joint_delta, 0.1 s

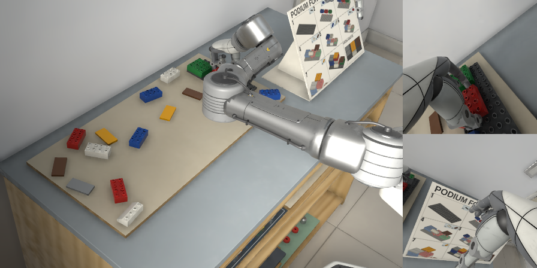R joints 83 60 -40 101 -109 100 -128, 610 -178 299, 0 0 -100, 100 0 0, 104, tips 9 -10 133, 25 112 135, 7 113 135, -11 113 131. L joints 76 39 -74 89 47 -81 87, 777 119 47, -1 -1 -100, -95 -30 1, 39, tips 12 -12 134, 17 -86 135, 7 -49 68, -11 -46 60. Torso joints 574. Base. Camera -295 985 979, 60 -45 -66, -54 -84 9

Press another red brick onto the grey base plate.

R500500500499500500499500 L497499498499496503500485t501483499i501514498m500501501r500501501 B500500500
